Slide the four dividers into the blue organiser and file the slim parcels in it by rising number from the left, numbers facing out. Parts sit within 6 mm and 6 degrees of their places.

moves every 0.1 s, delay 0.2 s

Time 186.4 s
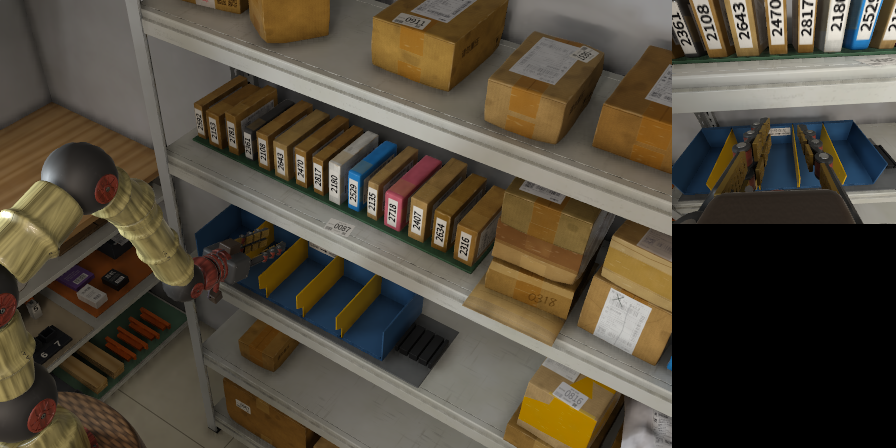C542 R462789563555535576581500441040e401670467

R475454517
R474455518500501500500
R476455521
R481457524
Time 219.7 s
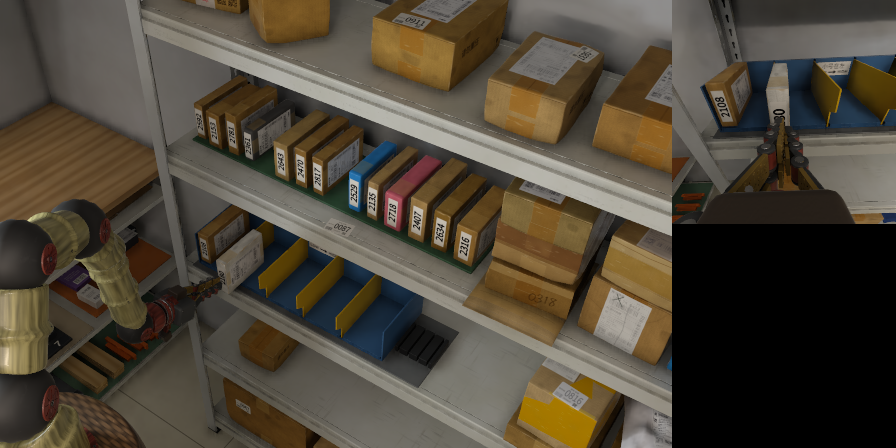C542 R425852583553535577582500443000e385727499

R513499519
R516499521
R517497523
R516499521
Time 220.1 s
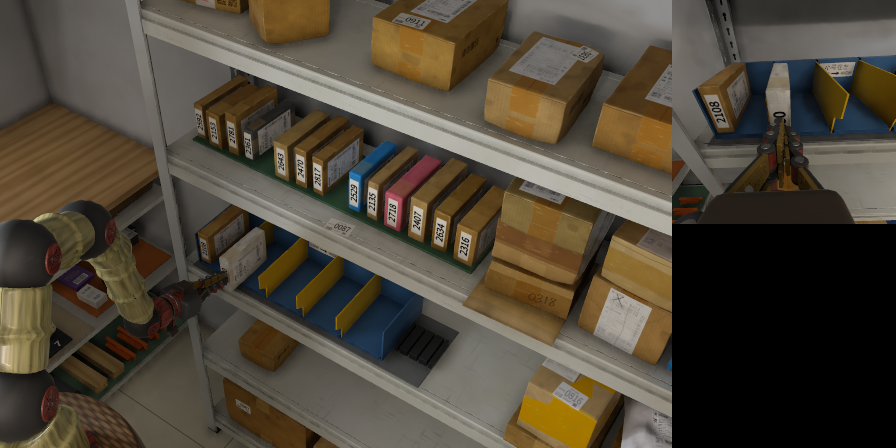C542 R430853590553535577582500443000e388730501

R513498517
R510497512
R505497505
R501497499
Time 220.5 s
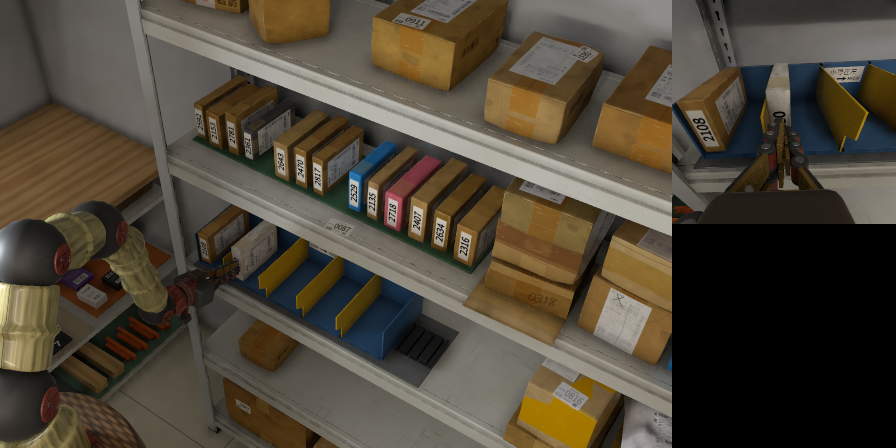C542 R436853598553535577582500443000e392732504

R494495489
R487492479500500500540
R484486468
R488478462
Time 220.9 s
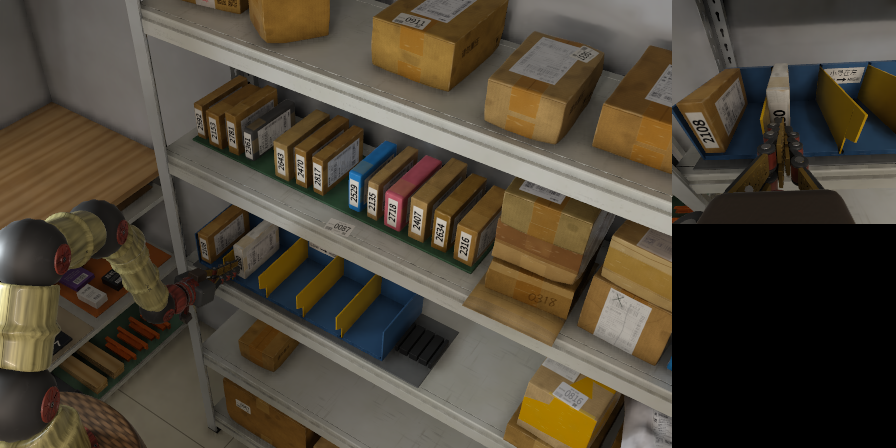C542 R433852595553535577582500443000e390729502

R504468466
R521460474e513468478
R531456479
R533455479501501500500
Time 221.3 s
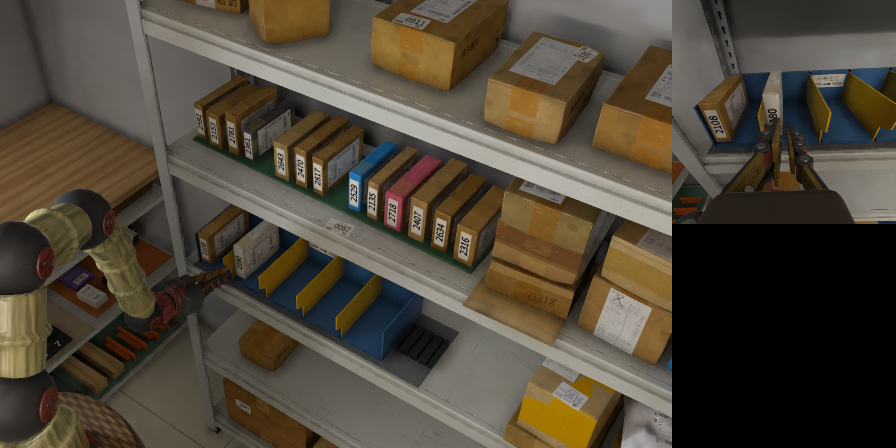C542 R434840581553535577583500444015e391716494

R531457478
R531455480500502499500
R531455480
R531455479
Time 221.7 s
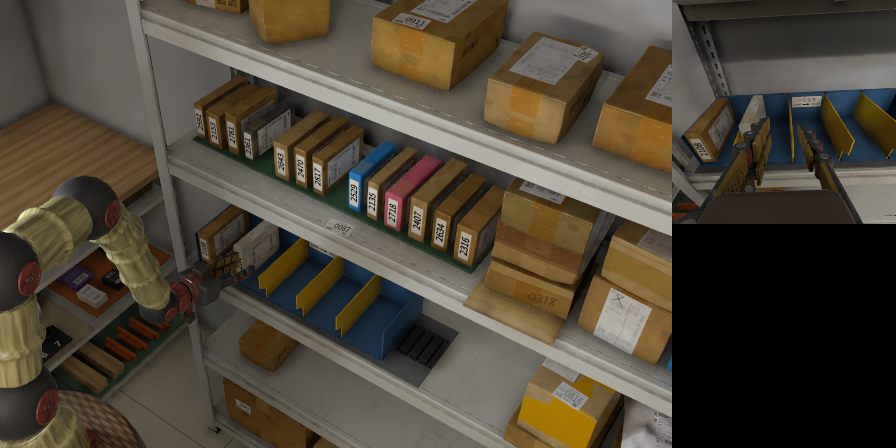C542 R447822573553535577582500443040e398700483

R531455479
R531455479501501500500
R531455479
R531455480
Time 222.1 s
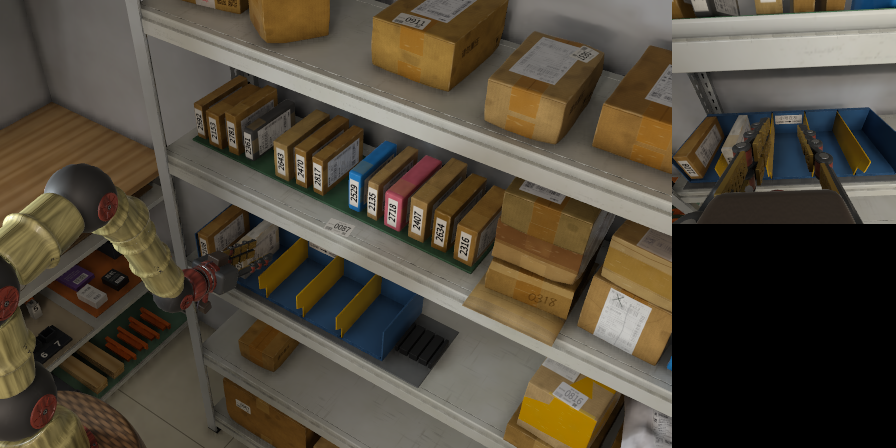C542 R459804564554535576582500442040e402685471

R531455480500501499500
R531455479
R531455479
R531455479501501500500
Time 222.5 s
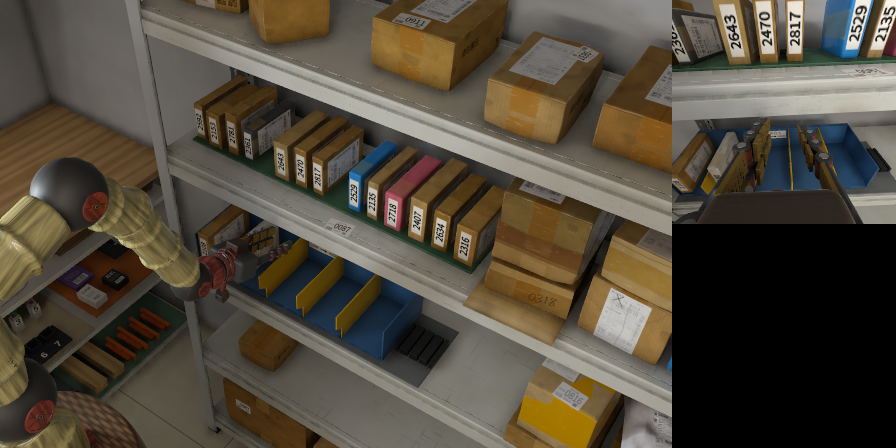C542 R472786556555535576581500442040e403672457

R531456479501502500500
R531455480
R532457483
R534460490
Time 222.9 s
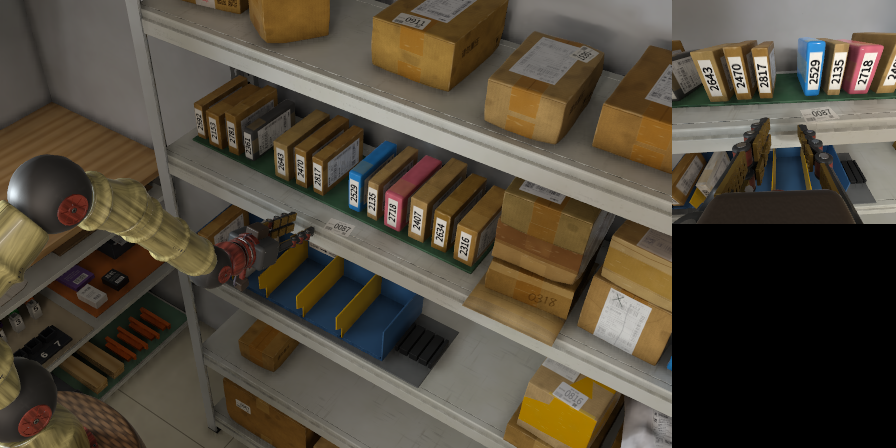C542 R486765547556534576581500441040e402663446

R536472506
R536484522
R529495527
R519499523
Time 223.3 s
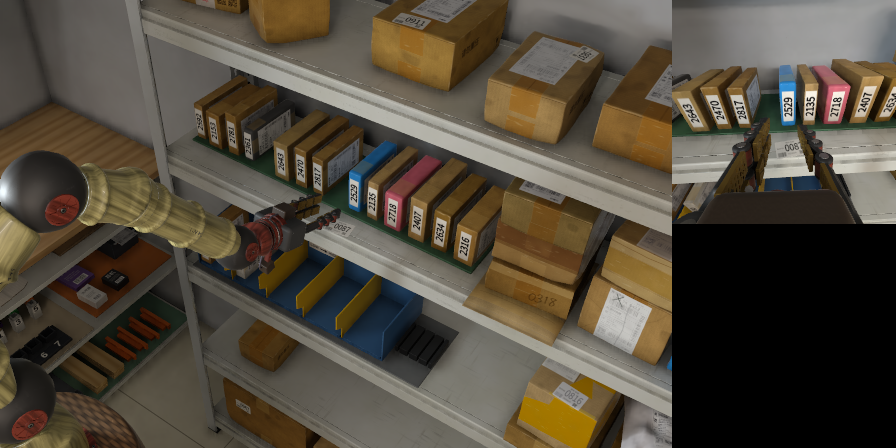C542 R500756549556534576580500441040e406660445

R507498511
R499496502
hold
hold
